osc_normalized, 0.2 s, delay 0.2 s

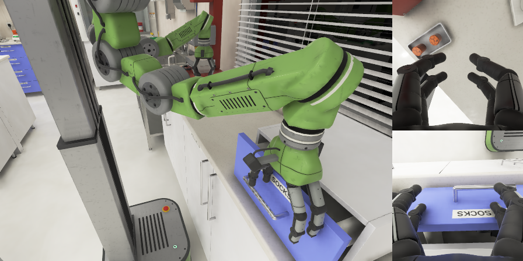R 309 -547 1031, -1 0 -100, -1 100 0, 116, tips 19 -66 146, 18 66 147, -18 66 147, -18 -66 146. L 448 268 1040, 0 0 -100, 86 -50 0, 36, tips 19 26 147, 18 -26 146, -18 -26 147, -18 26 147. Base. Camera 76 -756 1367, 26 81 -52, 95 -31 -2

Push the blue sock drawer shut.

[0.049, 0.001, 0.000, 0.000, 0.000, 0.000, -0.83, 0.000, 0.000, 0.000, 0.000, 0.000, 0.000, 0.000, 0.000, 0.000, 0.000, 0.000, 0.000, 0.000, 0.000, 0.000, 0.000, 0.000, 0.000, 0.42, 0.000, 0.000, 0.000, 0.000, 0.000, 0.000, 0.000, 0.000, 0.000, 0.000, 0.000, 0.000, 0.000, 0.000, 0.000]
